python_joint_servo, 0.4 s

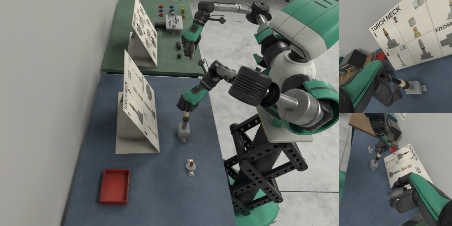R joints 79 96 -62 123 116 -66 -29, 374 -294 265, 1 1 -100, 58 81 1, 21, tips 14 29 124, 24 65 125, 6 64 124, -10 43 56, -22 42 51. L joints 123 13 -117 118 76 -82 129, 399 -2 163, 0 0 -100, -91 -41 0, 8, tips 18 -30 106, 18 -64 107, 7 -43 73, -10 -40 64, -21 -39 58. Torso joints 309. Base. Camera 570 862 973, -8 -72 -69, -100 3 8
right.servo_j([1.372, 1.682, -1.081, 2.147, 2.025, -1.159, -0.502])
right.gripper.move(0.021)
right.move_thumb(0.014, 0.029, 0.124)
right.move_index(0.024, 0.065, 0.125)
right.move_middle(0.006, 0.064, 0.124)
right.move_ring(-0.010, 0.043, 0.056)
right.move_little(-0.022, 0.042, 0.051)
left.servo_j([2.141, 0.227, -2.041, 2.063, 1.327, -1.424, 2.244])
left.gripper.move(0.008)
left.move_thumb(0.018, -0.030, 0.106)
left.move_index(0.018, -0.064, 0.107)
left.move_middle(0.007, -0.043, 0.073)
left.move_ring(-0.010, -0.040, 0.064)
left.move_little(-0.021, -0.039, 0.058)
torso.move(0.309)
base.move(0.000, 0.000, 0.000)

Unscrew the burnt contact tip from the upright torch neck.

right.gripper.move(0.006)
right.move_thumb(0.017, 0.046, 0.119)
right.move_index(0.022, 0.055, 0.122)
right.move_middle(0.006, 0.056, 0.121)
right.move_ring(-0.010, 0.042, 0.056)
left.servo_j([2.191, 0.542, -2.161, 2.218, 1.079, -0.824, 1.404])
left.gripper.move(0.009)
left.move_thumb(0.018, -0.029, 0.106)
left.move_index(0.018, -0.063, 0.107)
left.move_middle(0.007, -0.044, 0.073)
left.move_ring(-0.010, -0.041, 0.066)
